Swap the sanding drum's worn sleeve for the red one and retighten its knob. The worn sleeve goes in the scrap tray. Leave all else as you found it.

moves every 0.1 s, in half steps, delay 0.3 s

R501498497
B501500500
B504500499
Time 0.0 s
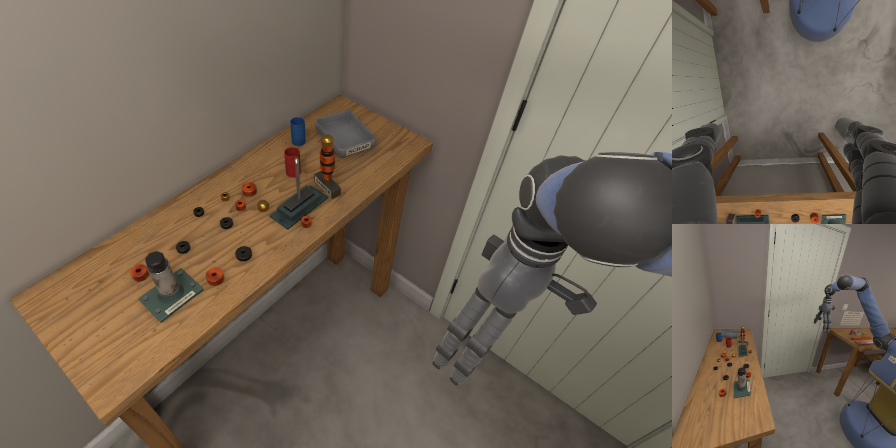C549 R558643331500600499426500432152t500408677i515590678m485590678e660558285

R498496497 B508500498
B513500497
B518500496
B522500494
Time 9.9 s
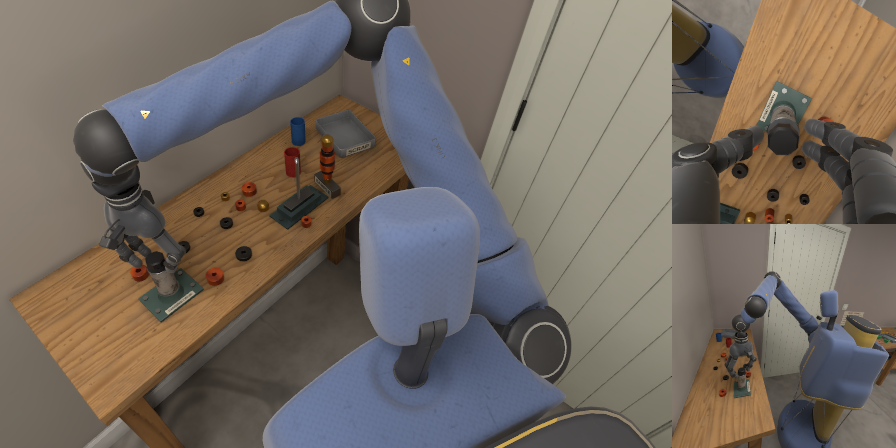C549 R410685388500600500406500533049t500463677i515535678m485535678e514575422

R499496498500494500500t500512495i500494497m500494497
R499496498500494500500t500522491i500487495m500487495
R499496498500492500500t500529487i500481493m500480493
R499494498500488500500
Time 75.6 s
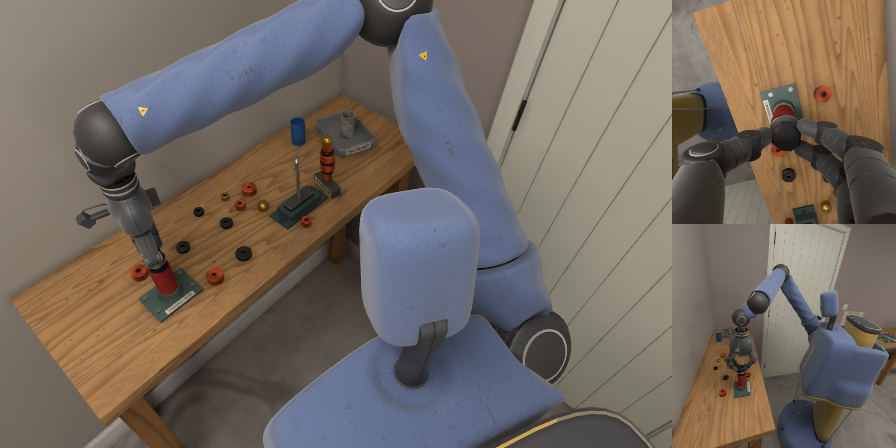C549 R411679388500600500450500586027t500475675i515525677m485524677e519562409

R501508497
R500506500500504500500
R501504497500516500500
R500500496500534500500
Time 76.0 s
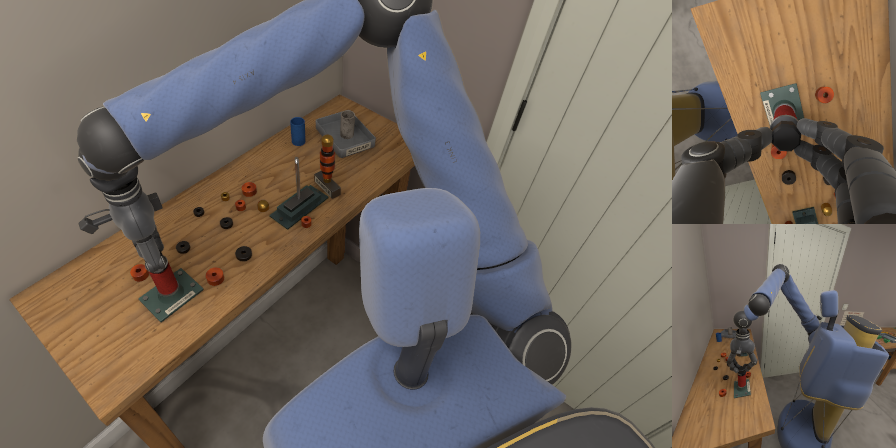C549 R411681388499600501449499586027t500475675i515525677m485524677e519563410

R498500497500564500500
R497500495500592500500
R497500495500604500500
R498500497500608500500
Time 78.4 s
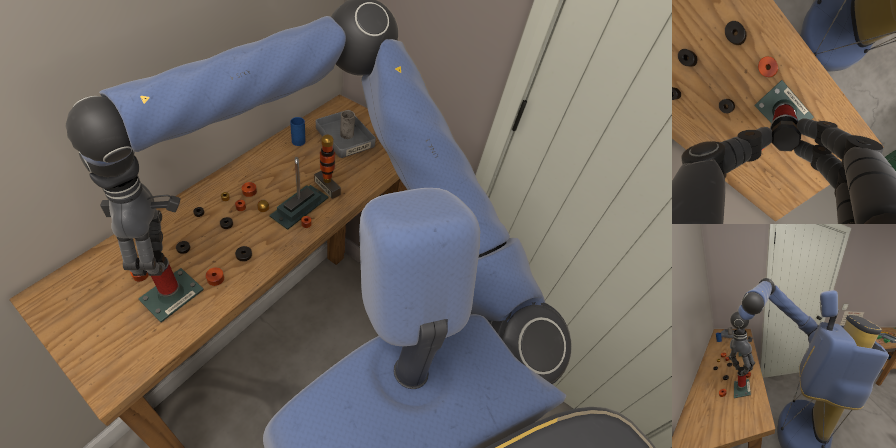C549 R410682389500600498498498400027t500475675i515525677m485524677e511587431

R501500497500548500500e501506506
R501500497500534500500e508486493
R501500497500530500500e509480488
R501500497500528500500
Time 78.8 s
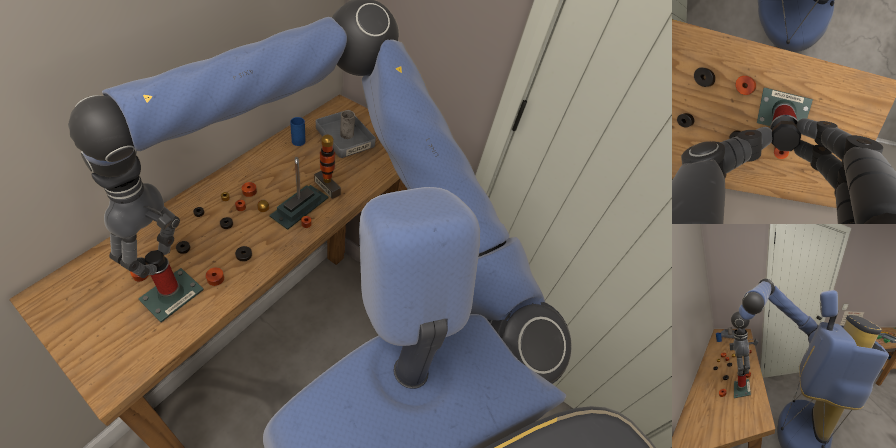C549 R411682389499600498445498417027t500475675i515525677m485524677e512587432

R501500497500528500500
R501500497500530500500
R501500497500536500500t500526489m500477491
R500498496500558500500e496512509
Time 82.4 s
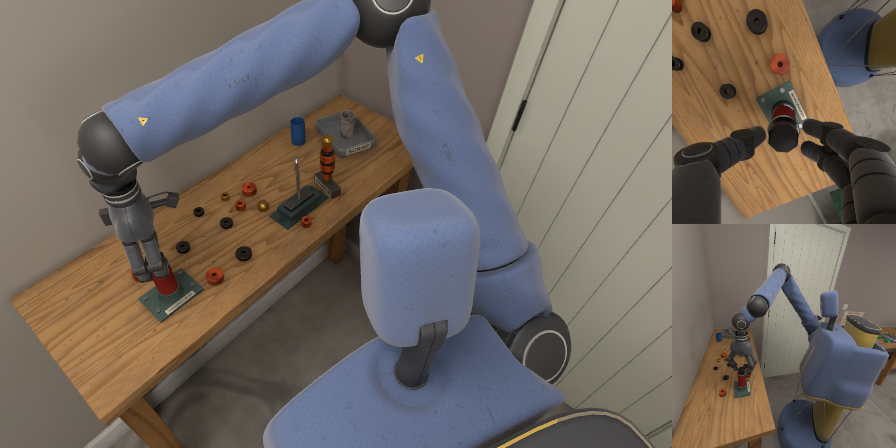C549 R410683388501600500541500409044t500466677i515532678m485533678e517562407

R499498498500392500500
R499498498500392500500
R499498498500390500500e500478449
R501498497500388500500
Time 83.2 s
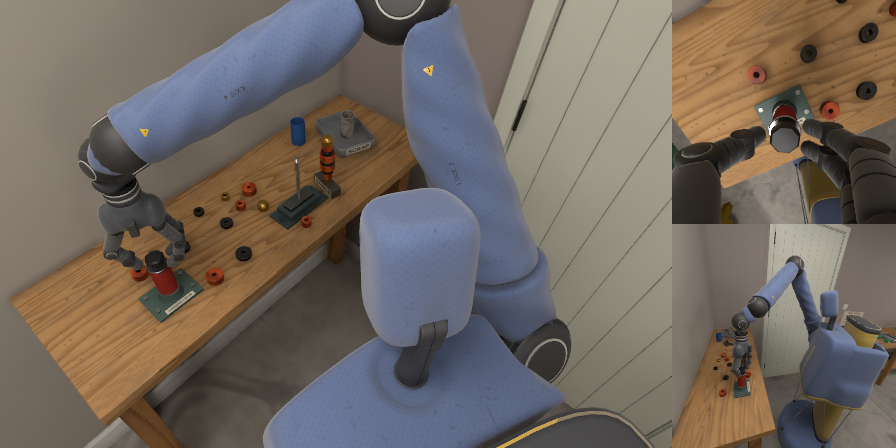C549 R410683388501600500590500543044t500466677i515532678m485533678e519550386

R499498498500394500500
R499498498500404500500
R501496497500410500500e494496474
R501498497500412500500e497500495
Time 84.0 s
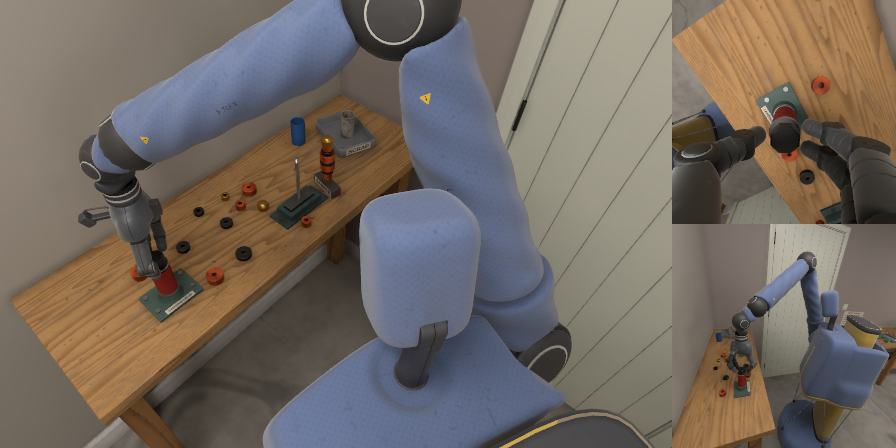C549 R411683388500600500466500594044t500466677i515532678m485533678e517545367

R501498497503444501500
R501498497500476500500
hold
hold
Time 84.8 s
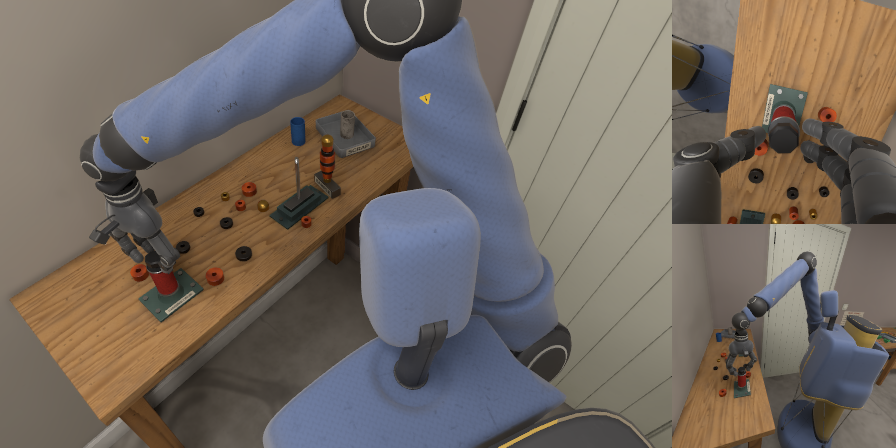C549 R411683388500600500416500554044t500466677i515532678m485533678e517545367

R500498500500528500500t500505499i500497499m500497499
R499498498500546500500t500517495i500488497m500488497
R499498498502574499500t500529489i500479493m500480493
R499498498500600500500t500532485i500476491m500477491
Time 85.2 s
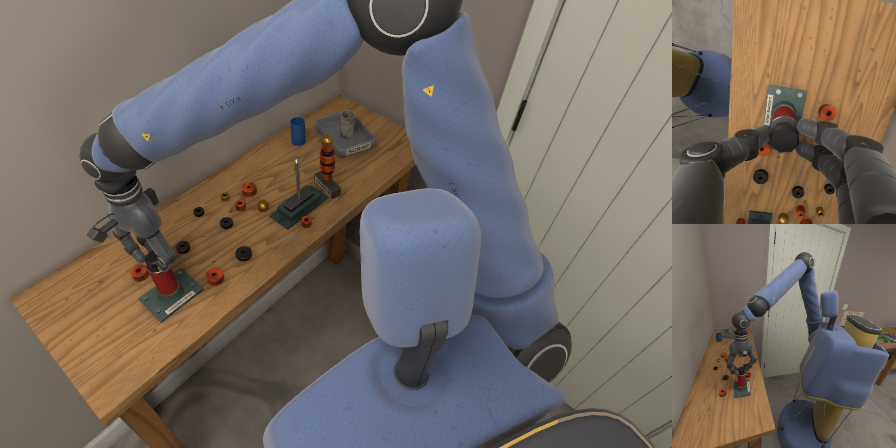C549 R411682388500600499421500561033t500470677i515526678m485526678e518545371

R499498498500612500500t500531486
R499496498500612500500m500479492
R499496498500610500500
R499496498500612500500
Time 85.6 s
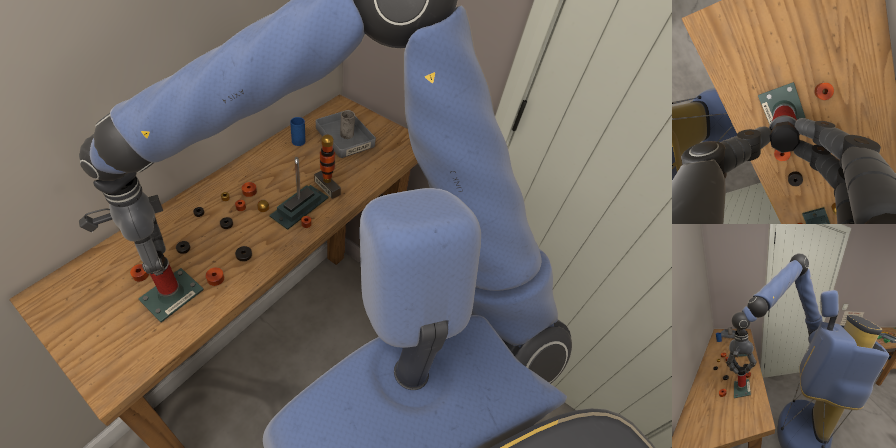C549 R411683388500600499467501594027t500474676i515523678m485523677e519547379

R500496500500612500500
R500496500500610500500
R500496500500610500500e496528549
R500496500500612500500
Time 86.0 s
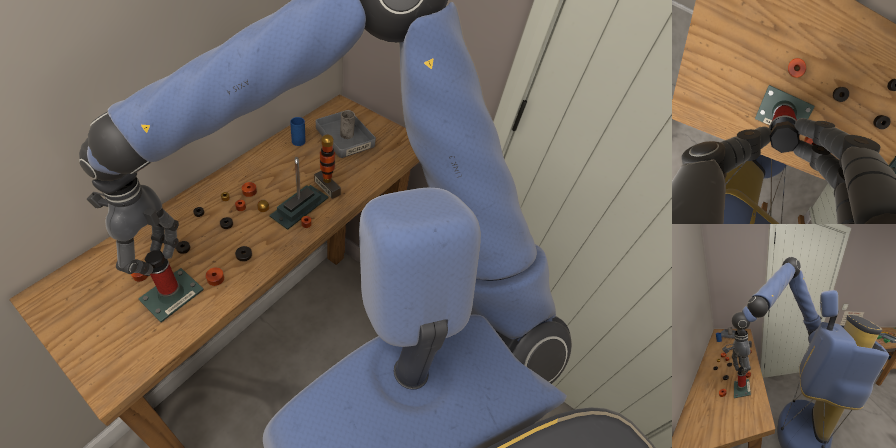C549 R411683388500600500545500590027t500474676i515523678m485523677e519552392

R502498499500610500500
R502498499500610500500
R502496499500608500500e493532544
R502496499500608500500
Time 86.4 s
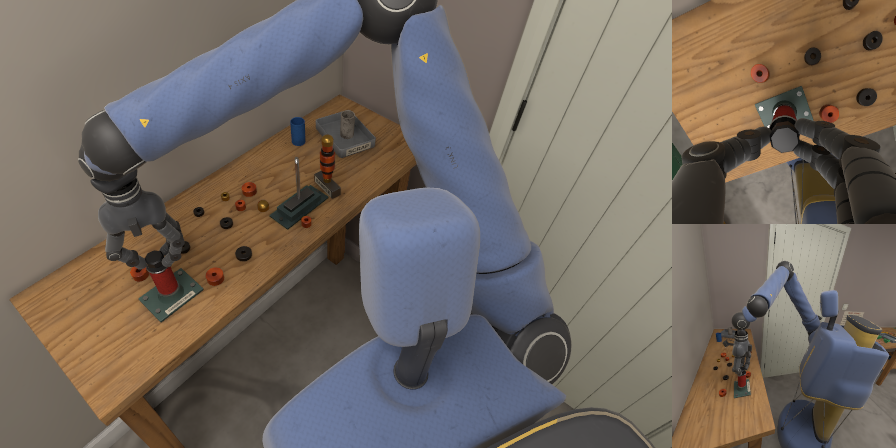C549 R410683388500600500595500531027t500474676i515523678m485523677e519558402

R501498497500604500500e495530535
R501496497500596500500e497520523
R501496497500590500500
R501498497500594500500e495524526
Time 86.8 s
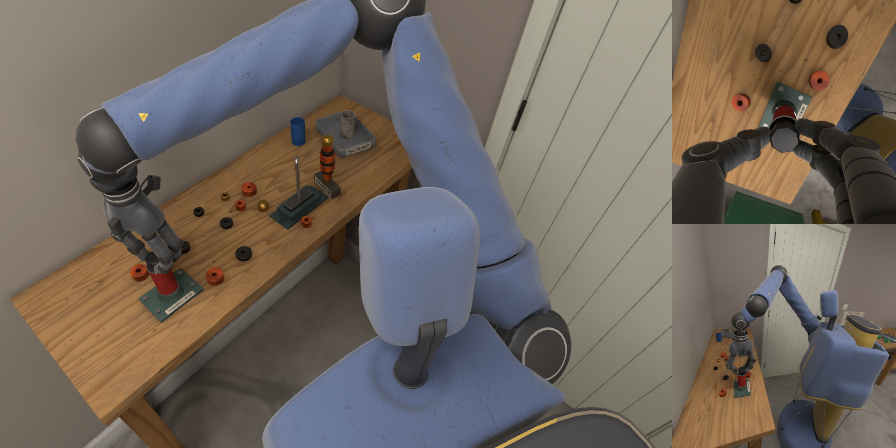C549 R410683389500600500589500455027t500474676i515523678m485523677e517565412

R501496497501600502500
R502496496501604502500
R501498497500604500500
R501498497500604500500e489532529
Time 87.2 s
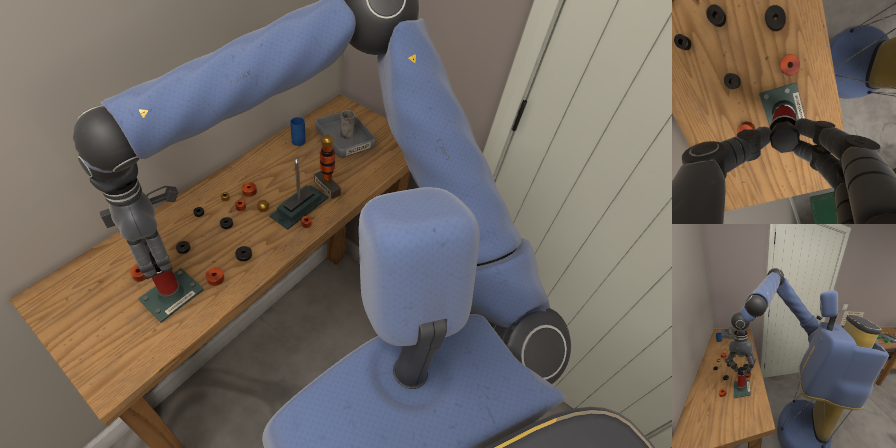C549 R410683389500600500540500409027t500474676i515523678m485523677e516570417

R500496496500604500500
R500498496500604500500e491530524
R500498496500604500500
R500498496500602500500
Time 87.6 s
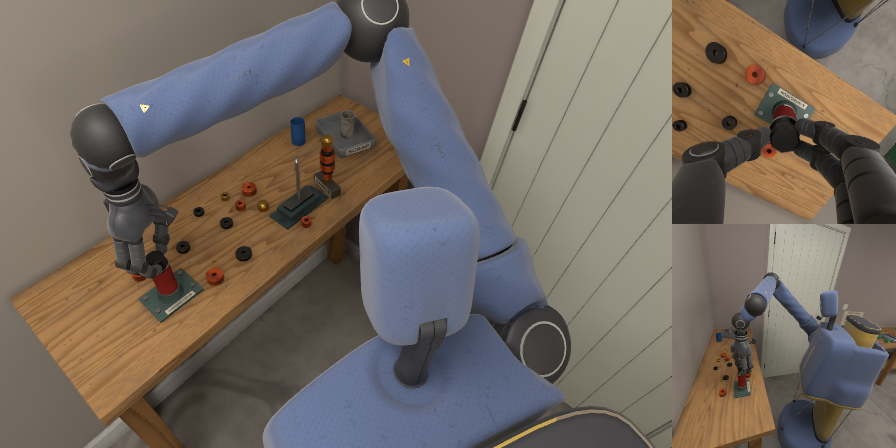C549 R411683389500600500467500406027t500474676i515523678m485523677e514577423

R498498497500600500500e489530520
R498498497500600500500
R498498497500598500500e495512508
R498498497500596500500
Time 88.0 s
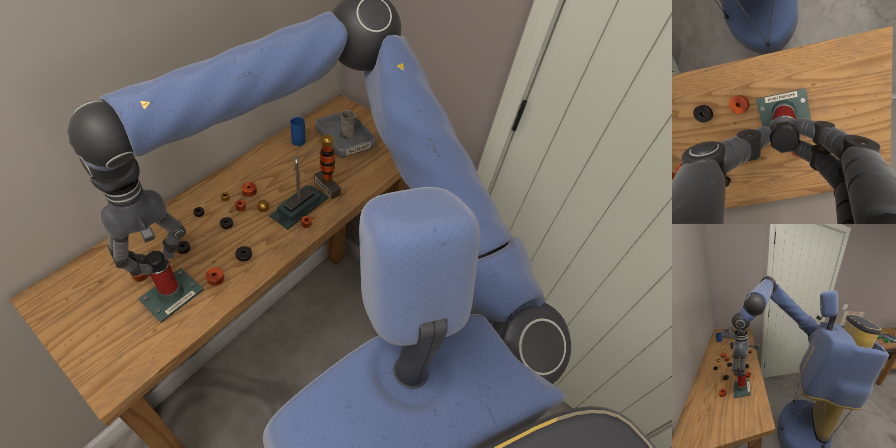C549 R411683389500600500412500453027t500474676i515523678m485523677e512583429

R498498497500592500500e498508504
R499498498500586500500e507476484
R499498498500576500500e516444460
R499496498500548500500e514456469
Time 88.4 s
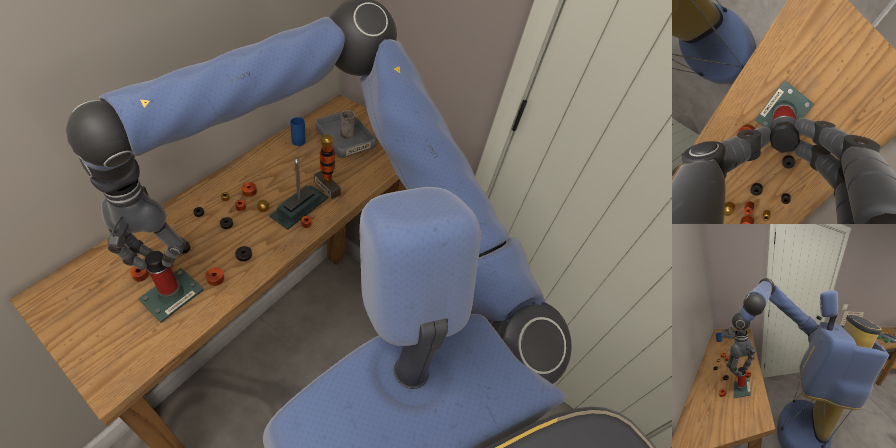C549 R411683388500600500402500521027t500474676i515523677m485523677e511587431

hold
hold
hold
R499498498501496502500t500516495i500488497m500489497
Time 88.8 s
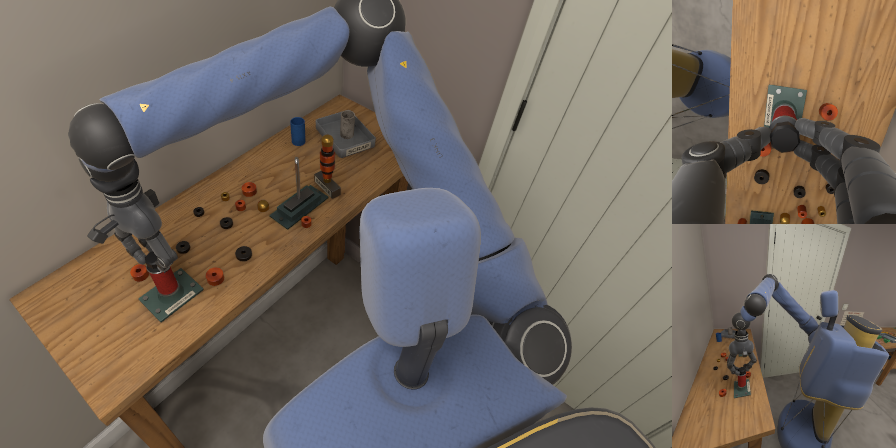C549 R411683388500600500421500561027t500474676i515523678m485523677e513580426

R499500498503494501500t500501500i500499500m500499500
R499500498502486499500t500499500i500501500m500501500
R499500498499474498500t500498500i500502500m500503500
R499500498500442500500t500497500i500504500m500504500e505486488
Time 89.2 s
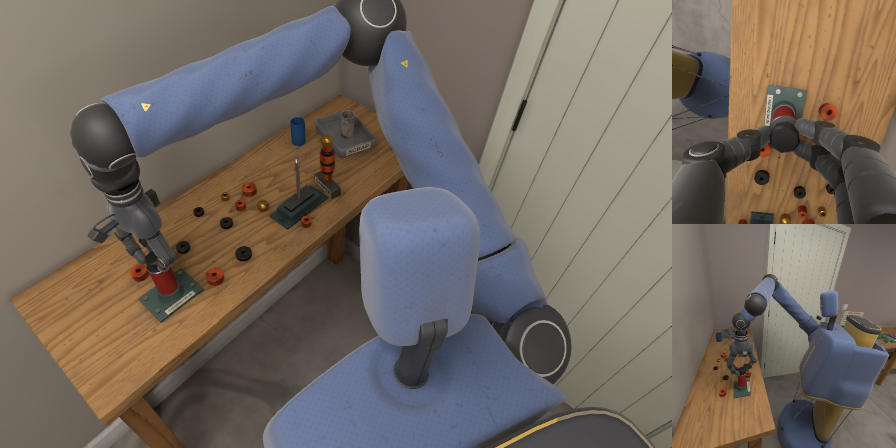C549 R411683388499600500420500560027t500473677i515523678m485523677e514579426

R499500498500412500500t500494500i500508500m500508500
R501498497502398499500t500494499i500508500m500507500e509468472
R501498497502396499500t500497499i500505500
R500498496500396500500e510468469
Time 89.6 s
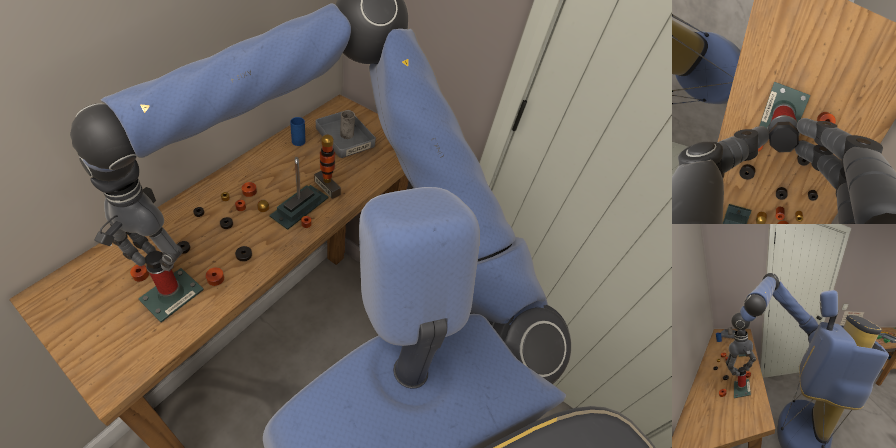C549 R411683389500600500406500534035t500469677i515526678m485526678e514578424

R499498498500396500500t500501500
R499498498500396500500e509468467
R499498498500394500500
R499498498500394500500
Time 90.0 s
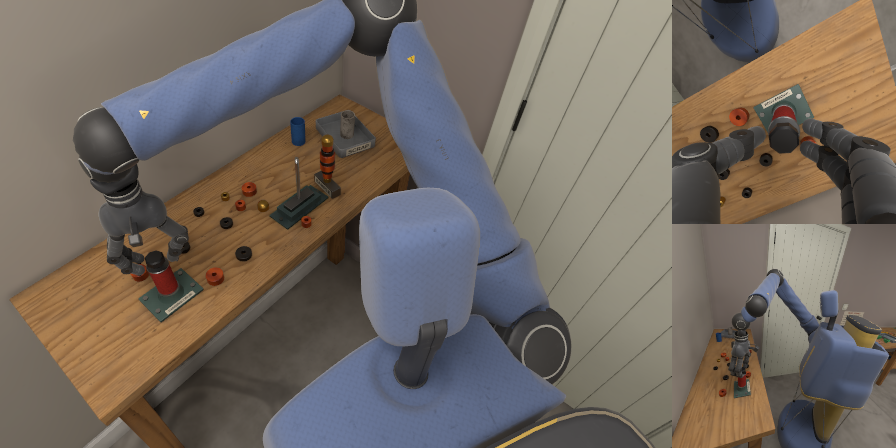C549 R411683388500600500408500461045t500465676i515532678m485532678e516571418

R501498497501394502500e508470463
R501496497501392502500
R502496499500390500500e506468455
R499498498500390500500
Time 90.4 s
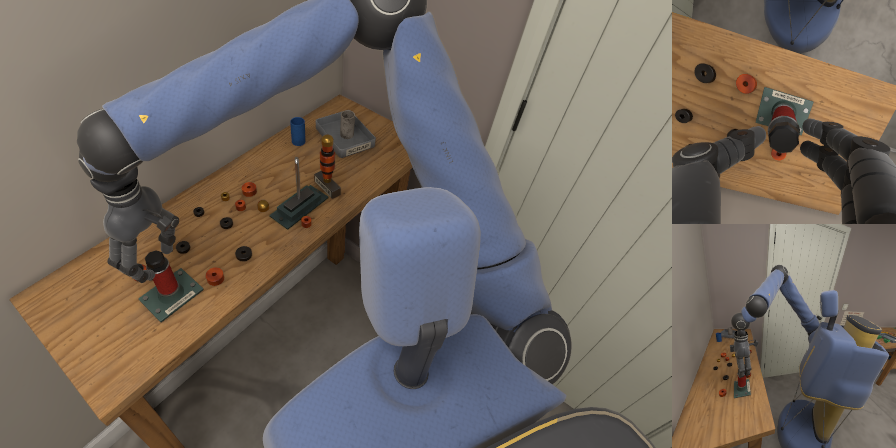C549 R410683388500600500461500408044t500466676i515532678m485532678e517564411

R499498498502392499500
R501498497502392499500e501474451
R499498498501390502500
R499498498501390502500e503476450
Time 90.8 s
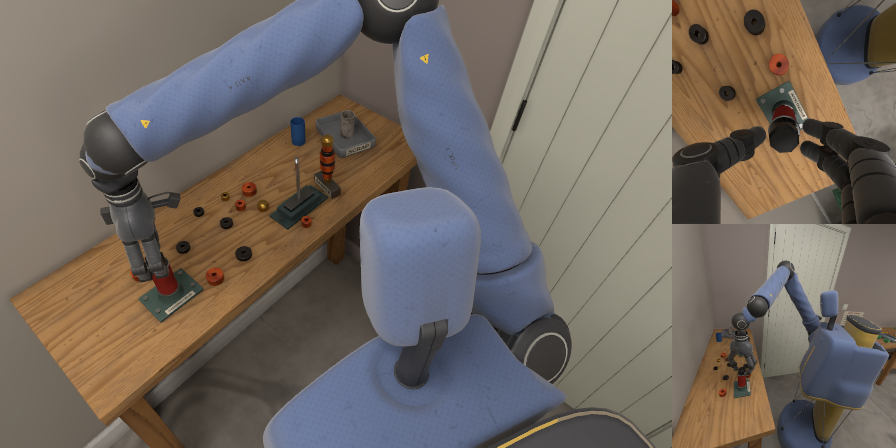C549 R411683388500600500538500408044t500466676i515532678m485532678e519557401

R501498497500390500500
R501498497500390500500e495478445
R501498497500390500500
R501496497500388500500
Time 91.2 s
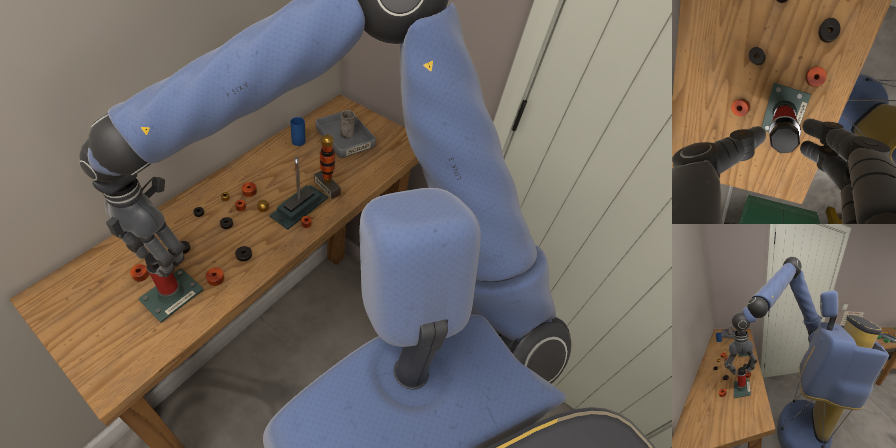C549 R410683388500600500593500462044t500466676i515532678m485532678e519552390

R501498497500386500500
R500498500500386500500e491488441
R500498500501394502500
R501496497501404502500e495496475
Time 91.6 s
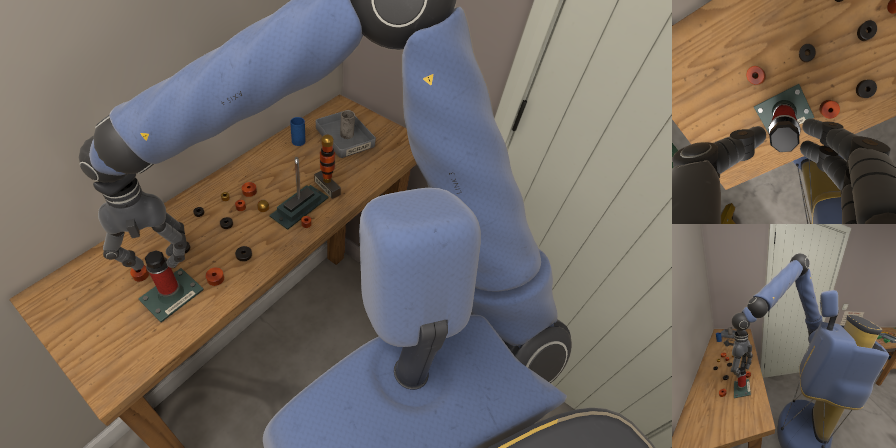C549 R411683388500600500591500541044t500466676i515532678m485532678e518547378

R501498497500410500500e496500498
R500500500500412500500e496502505
R500498500500412500500e499502505
R501496497502412499500e501502509
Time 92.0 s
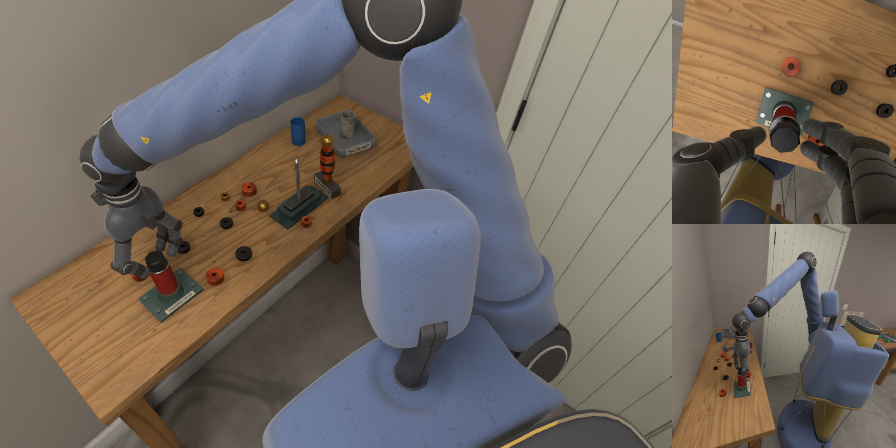C549 R411683388500600500539500592044t500466676i515532678m485532678e517545367

R501498497502412499500e500504512
R501498497500412500500e499504510
R500498500500412500500e498502501
R499498498502412499500e498502504
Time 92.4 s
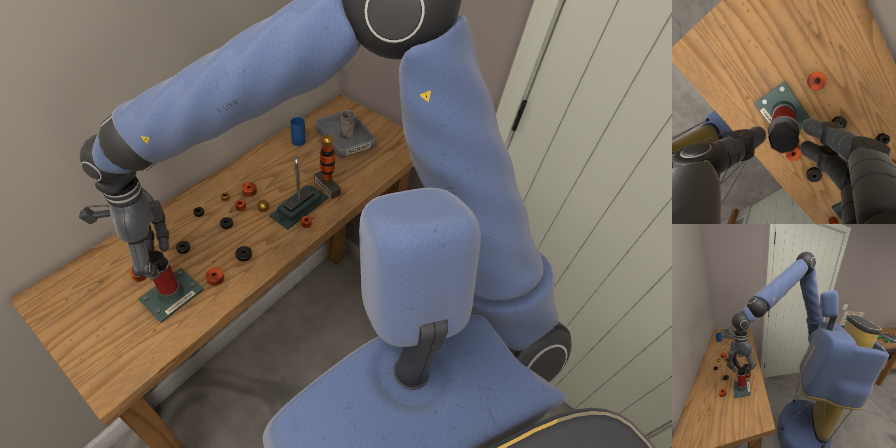C549 R411683388500600500476500597044t500466676i515532678m485532678e517545368

R501498497502424499500
R501498497500458500500e498500504
R501498497500486500500
hold
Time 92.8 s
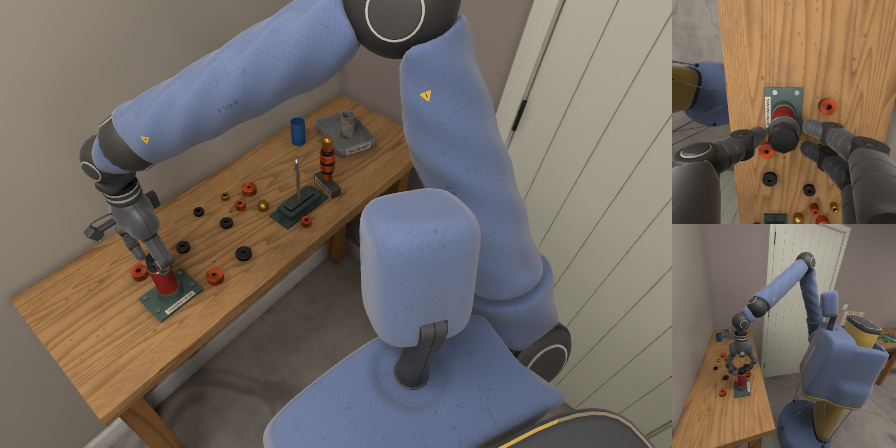C549 R410683388500600500424500564044t500466676i515532678m485532678e517545369

hold
R501496497500504500500t500506500i500493500m500494500
R501496497500506500500t500505500i500497500m500497500
R502496499500508500500t500507498i500494498m500495499
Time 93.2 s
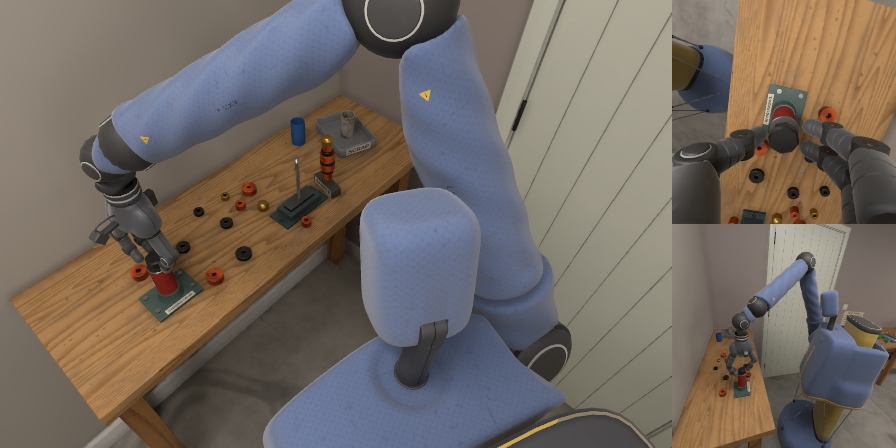C549 R411683388500600500416500555044t500466676i515532678m485532678e517545368

R502498499500514500500t500502500i500497500m500498500
R499498498500528500500t500499501i500496501m500496501e503508528
R499498498500544500500t500498501i500497501m500497501e507514556
R499498498500574500500i500495500m500496500
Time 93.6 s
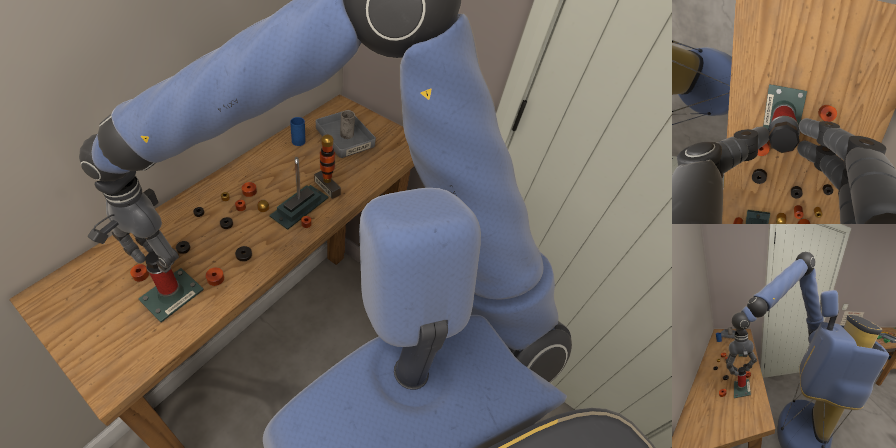C549 R411683388500600500419500559034t500471676i515527677m485528677e517545369

R501498497500600500500t500504499i500497499
R501498497500610500500t500516495i500489496m500489496
R501498497500610500500t500527490i500482493m500481493
R501498497500610500500t500530487i500478491m500477491
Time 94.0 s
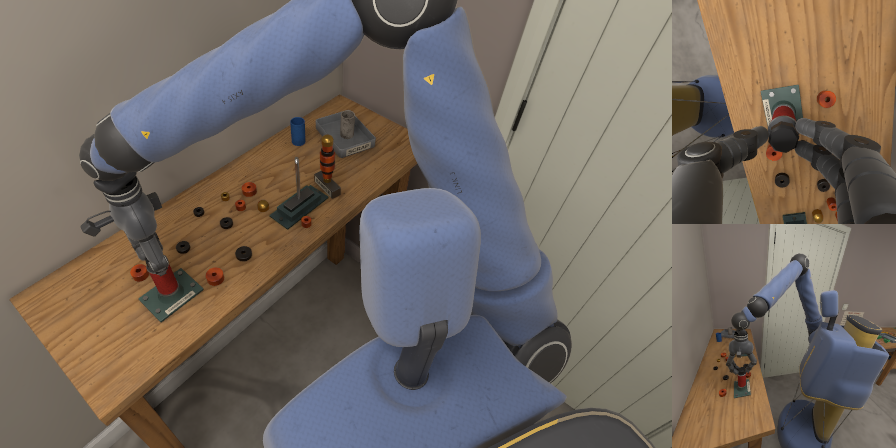C549 R410683389500600500450500586032t500469677i515523678m485525678e519547378

R501498497500610500500i500478491
R502498499500610500500t500529488i500477491
R502496499500610500500m500477492
R501496497500610500500e495530547
